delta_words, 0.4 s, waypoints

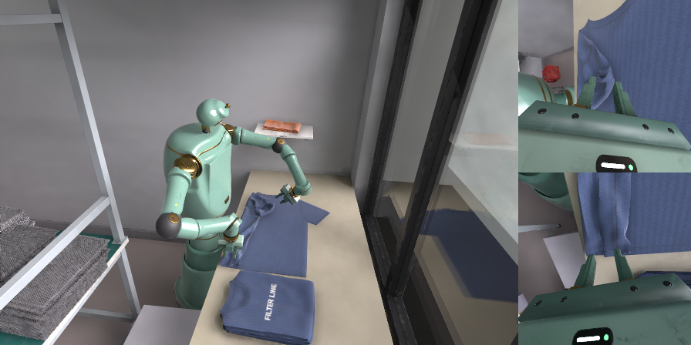R -130 1011 1086, -8 99 14, 99 9 -5, 33. L 128 991 1532, -57 68 47, 64 72 -27, 32. Base. Camera 1877, 0 47 88, 100 -1 0

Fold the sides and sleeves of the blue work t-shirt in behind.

R left 12 down 11 away 1 cw 3 tipright 5 L right 0 tipaway 0 B500500500
